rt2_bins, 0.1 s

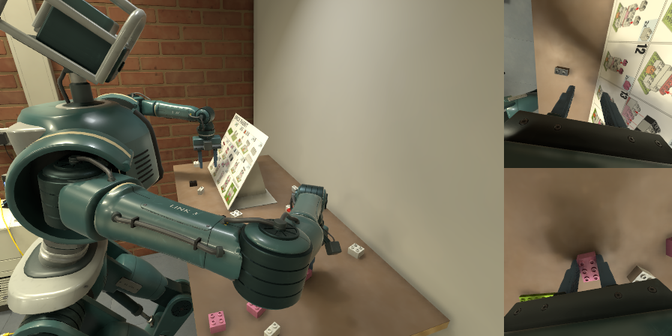R 477 -193 779, 0 0 -100, -92 -40 0, 30. L 336 402 856, -1 0 -100, 100 -5 -1, 48. Base. Camera 191 -659 1287, 28 88 -39, 95 -30 0

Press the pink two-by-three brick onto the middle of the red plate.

0 129 129 135 128 128 137 207 128 128 128 128 128 128 143 128 128 128
